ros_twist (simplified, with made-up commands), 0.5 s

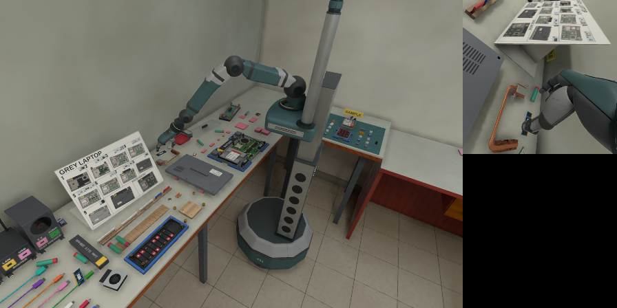R 634 385 893, 29 -18 -94, 52 86 -1, 50, tips 15 2 124, 15 91 126, 6 43 75. Base. Camera -194 1321 1737, 33 -74 -58, -90 -44 5

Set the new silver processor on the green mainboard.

twist: {linear: {x: 0.104, y: -0.192, z: -0.021}, angular: {x: 0.09, y: 0.10, z: -0.46}}
gripper: {position: 0.031}
thumb: {thumb_x: 0.001, thumb_y: 0.025, thumb_z: -0.032}
index: {index_x: 0.001, index_y: -0.022, index_z: -0.031}
middle: {middle_x: 0.000, middle_y: 0.000, middle_z: 0.000}
cmd_vel: {linear: {x: 0.000, y: 0.000}, angular: {z: 0.000}}
